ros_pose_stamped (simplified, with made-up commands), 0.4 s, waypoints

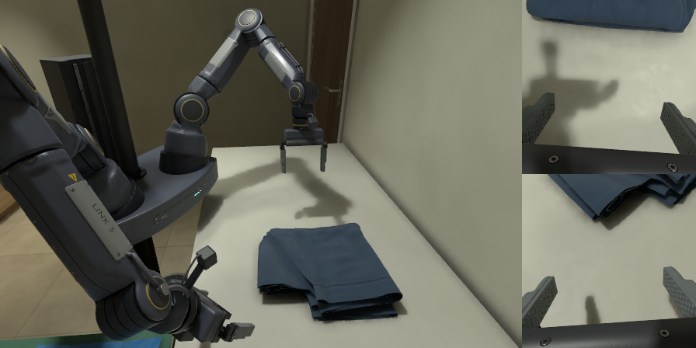R 471 -229 875, 10 65 -76, 99 -16 -1, 110. L 443 253 959, 13 -20 -97, -85 -53 0, 110. Base. Camera 713 -521 1364, -42 78 -46, 88 47 -1
right_pose: {position: {x: 0.4706, y: -0.2291, z: 0.8754}, orientation: {x: -0.716, y: -0.605, z: -0.264, w: 0.228}}
right_gripper: {position: 0.1100}
left_pose: {position: {x: 0.4425, y: 0.2529, z: 0.9585}, orientation: {x: 0.869, y: -0.480, z: 0.106, w: 0.056}}
left_gripper: {position: 0.1098}
base: {forward: 0.0000, left: 0.0000, turn_left: 0.000}

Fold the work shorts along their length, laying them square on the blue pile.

right_pose: {position: {x: 0.5438, y: -0.1999, z: 0.8436}, orientation: {x: -0.545, y: -0.750, z: -0.220, w: 0.305}}
left_pose: {position: {x: 0.4425, y: 0.2530, z: 0.9585}, orientation: {x: 0.869, y: -0.480, z: 0.106, w: 0.056}}
base: {forward: -0.0001, left: 0.0001, turn_left: 0.000}
